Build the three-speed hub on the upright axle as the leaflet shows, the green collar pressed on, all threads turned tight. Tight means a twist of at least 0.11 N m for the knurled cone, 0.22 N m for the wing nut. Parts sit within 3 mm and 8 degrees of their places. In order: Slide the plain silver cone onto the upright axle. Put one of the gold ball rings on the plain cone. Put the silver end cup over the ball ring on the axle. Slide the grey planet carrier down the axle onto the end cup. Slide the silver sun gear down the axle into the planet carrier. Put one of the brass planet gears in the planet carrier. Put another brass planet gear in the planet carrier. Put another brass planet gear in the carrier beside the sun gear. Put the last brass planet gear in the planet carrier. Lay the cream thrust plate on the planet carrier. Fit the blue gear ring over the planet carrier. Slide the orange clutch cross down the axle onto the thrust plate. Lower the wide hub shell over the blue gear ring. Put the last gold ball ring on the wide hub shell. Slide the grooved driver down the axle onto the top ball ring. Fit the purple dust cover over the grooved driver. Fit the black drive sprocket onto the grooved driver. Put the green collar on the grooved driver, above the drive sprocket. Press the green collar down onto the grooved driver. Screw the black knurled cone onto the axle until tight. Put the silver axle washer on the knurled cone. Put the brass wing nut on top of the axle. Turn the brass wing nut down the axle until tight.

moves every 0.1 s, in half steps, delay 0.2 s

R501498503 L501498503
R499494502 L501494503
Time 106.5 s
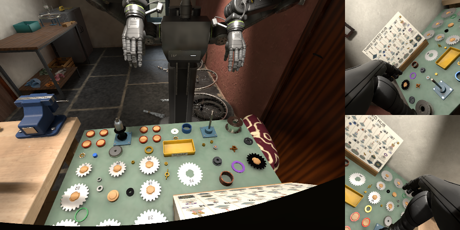C542 R475553384500600500497500400081t513490603i518589604m503590605r489590602l476588586e423516462 L559568406500600500503500600081t513510603i518411604m503410605r489410602l476412586e626520467

R499482502e501484498 L499482502e499484497
R499466502e501468498 L499466502e499466497
R500450504e501452498 L499450502e498452499
R500438504e503448499 L500438504e497446501
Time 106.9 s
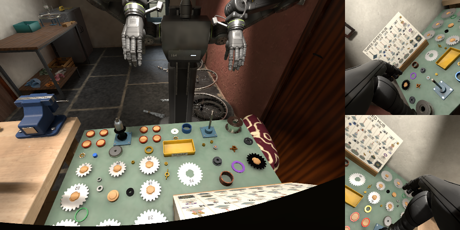C542 R475550384500600500497500400081t513490603i518589604m503590605r489590602l476588586e423513462 L559565406500600500503500600081t513510603i518411604m503410605r489410602l476412586e626517467

R500438504e503448499 L500438504e498448499
R501444503e502450497 L501444503e498450499
R501448503e502450497 L499448502e499450497
R499448502e502450497 L499448502e499450497
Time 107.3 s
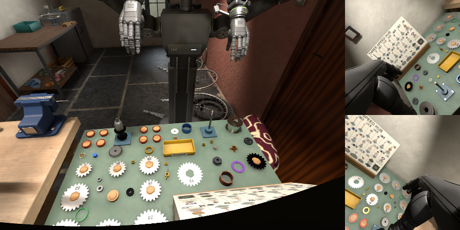C542 R475540384500600500497500400081t513490603i518589604m503590605r489590602l476588586e424504463 L559555406500600500503500600081t513510603i518411604m503410605r489410602l476412586e626508467

R499448502e501450498 L499450502e499450497
R499450502e501450498 L501450503e499450497
R501454503e499450497 L501454503e499450497
R501464503e499456497 L501464503e500454496
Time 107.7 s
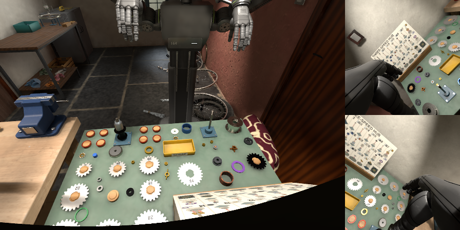C542 R475532384500600500497500400081t513490603i518589604m503590605r489590602l476588586e424498463 L559548406500600500503500600081t513510603i518411604m503410605r489410602l476412586e626501467

hold
hold
hold
hold
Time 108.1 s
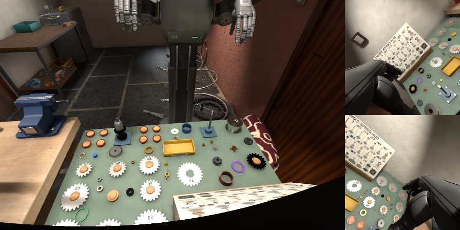C542 R475527384500600500497500400081t513490603i518589604m503590605r489590602l476588586e423490462 L559542406500600500503500600081t513510603i518411604m503410605r489410602l476412586e626494467

hold
hold
B503498502
B512494505
B523488510
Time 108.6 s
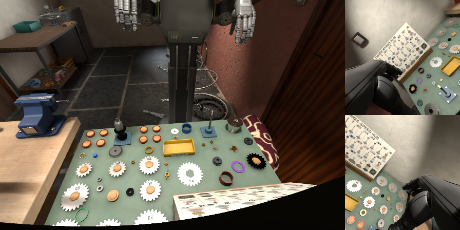C542 R475527384500600500497500400081t513490603i518589604m503590605r489590602l476588586e423490462 L559542406500600500503500600081t513510603i518411604m503410605r489410602l476412586e626494467

B533482515
B541477519
B547474522
B549473523
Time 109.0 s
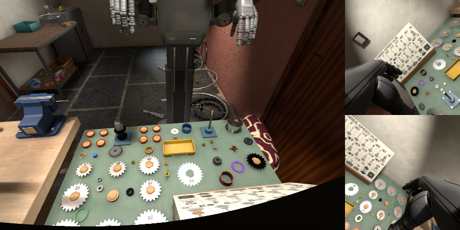C542 R474527372500600500501500400081t513490603i518589604m503590605r489590602l476588586e420490450 L557542397500600500499500600081t513510603i518411604m503410605r489410602l476412586e622494461

B549474523
B546476521
B540479519
B531483515
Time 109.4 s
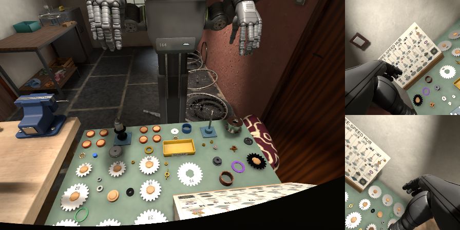C542 R471527343500600501508501400081t513490603i518589604m503590605r489590602l476588586e411490416 L552542375500600500492500600081t513510603i518411604m503410605r489410602l476412586e613494444

B521488510
B510494505
hold
hold
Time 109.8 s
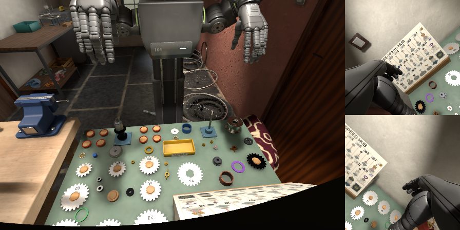C542 R471528332500600501512501401081t513490603i518589604m503590605r489590602l476588586e409490404 L551542366500600500488500599081t513510603i518411604m503410605r489410602l476412586e610494438

hold
hold
hold
hold
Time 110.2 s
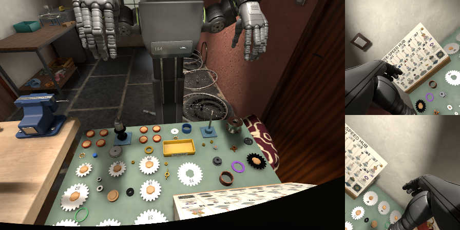C542 R472527333500600500512500401081t513490603i518589604m503590605r489590602l476588586e409490403 L552542368500600500488500599081t513510603i518411604m503410605r489410602l476412586e609494437

hold
hold
hold
hold
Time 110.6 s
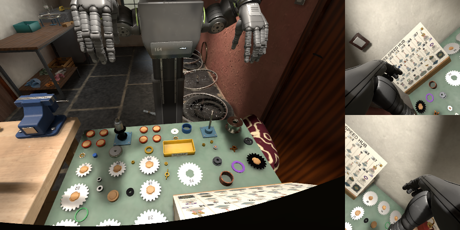C542 R472527332500600500512500401081t513490603i518589604m503590605r489590602l476588586e409490403 L551542367500600500488500599081t513510603i518411604m503410605r489410602l476412586e609494437

hold
hold
hold
Ri499500500m500492500r500497501
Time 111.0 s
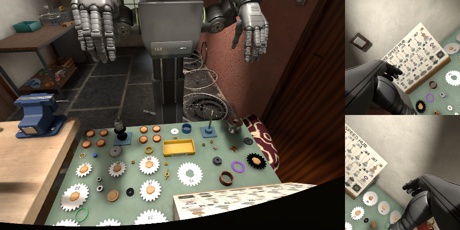C542 R472527332500600500512500401081t513490603i518589604m503590605r489590602l476588586e409490403 L552542367500600500488500599081t513510603i518411604m503410605r489410602l476412586e609494437

Ri497500500m500471494r500480500l501490505
Ri496500500m501454476r501451484l504464503
Ri496500500m502458464r502449462l506447484
Rm502477468r502468457l505458462
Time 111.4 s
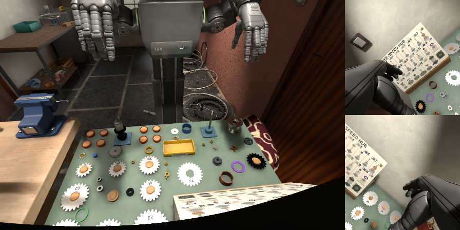C542 R472527333500600500512500401072t513490603i515589604m503560598r490565601l478574591e409490403 L551542367500600500488500599081t513510603i518411604m503410605r489410602l476412586e609494437

Rr501490472l502482463
Rm500498493l500498479
Rm500499495r500500498l500501493
R497506501t500503501i500496501m500500496r500501496
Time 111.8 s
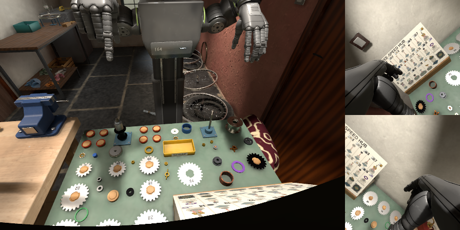C542 R472527333500600500512500401060t513489603i513588604m505537566r491533559l482533553e409490403 L551542367500600500488500599081t513510603i518411604m503410605r489410602l476412586e609494437

R490526497499504497500t500509501i500490501
R482552492500508496500t500511501i500488500
R471582486501512491500t500512500i500491499
R465606480502514489500t500511500i500491500
